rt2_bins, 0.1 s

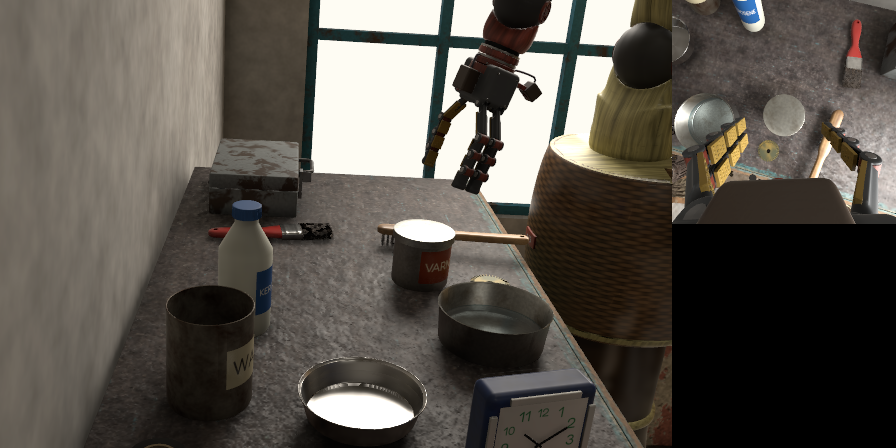R 448 292 184, 32 10 -94, 30 -95 0, 115. Camera 701 1503 561, -6 -93 -36, -100 4 7

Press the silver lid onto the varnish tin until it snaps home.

0 126 127 134 128 128 128 33
